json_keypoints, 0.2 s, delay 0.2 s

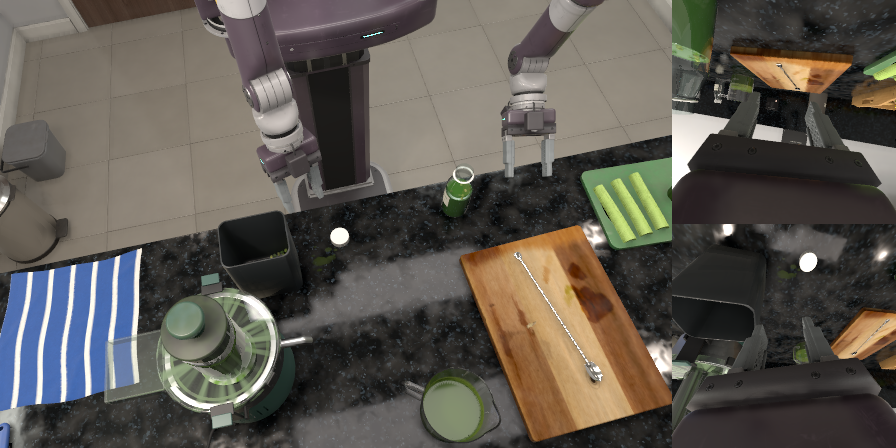R 440 -128 230, 35 6 -94, -34 94 -6, 51. L 428 334 130, 84 -17 -52, 20 98 0, 65. Camera 910 -104 1006, -46 3 -89, 19 98 -7
{"right": {"points": [398.5, -135.8, 341.9, 452.1, -161.5, 231.8, 428.2, -94.9, 227.4]}, "left": {"points": [328.1, 354.9, 192.8, 437.1, 375.7, 130.5, 419.7, 292.6, 130.1]}}

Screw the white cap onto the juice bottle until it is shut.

{"right": {"points": [402.2, -126.9, 334.4, 453.0, -153.6, 222.6, 425.7, -84.0, 218.6]}, "left": {"points": [315.4, 350.8, 190.0, 427.9, 372.2, 130.0, 404.1, 279.2, 129.2]}}
